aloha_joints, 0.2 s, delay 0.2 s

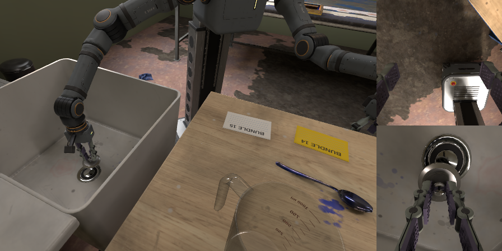R joints -19 66 58 81 -59 -14, 289 -671 75, 4 -1 -100, -33 -94 0, 20. L joints 51 0 53 0 -104 0, 641 216 239, 0 0 -100, 0 -100 0, 106. Torso joints 614. Camera 883 -523 717, -67 29 -68, 36 93 5
[0.882, 0.000, 0.931, -0.001, -1.813, -0.001, 1.00, -0.334, 1.157, 1.018, 1.413, -1.032, -0.246, 0.18, 0.614]

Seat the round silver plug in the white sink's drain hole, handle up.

[0.880, 0.001, 0.936, 0.000, -1.815, -0.001, 1.00, 0.036, 0.993, 0.712, 1.158, -1.135, -0.362, 0.00, 0.614]
